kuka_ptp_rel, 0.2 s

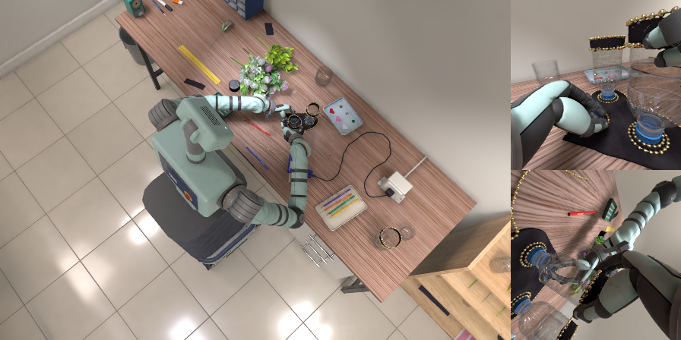R joints 33 32 -33 104 74 -49 -85, 528 -42 125, 84 29 -47, -37 92 -10, 61, tips 12 3 104, 18 75 105, 3 79 105. L joints 39 23 -41 72 58 -24 40, 580 14 25, 7 -71 -71, -98 9 -19, 4, tips 12 -31 104, 17 -48 106, 3 -49 106. Torso joints 242. Base. Camera -136 -498 1753, 22 24 -95, 75 -66 1

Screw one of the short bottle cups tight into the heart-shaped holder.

R: PTP_REL {A1 -2.89, A2 -4.57, A3 1.54, A4 2.90, A5 -14.58, A6 -2.52, A7 12.10}
R: GRIP(46.6)
L: GRIP(6.3)
L: SET_middle({middle_x 0.4, middle_y 1.6, middle_z 0.2})
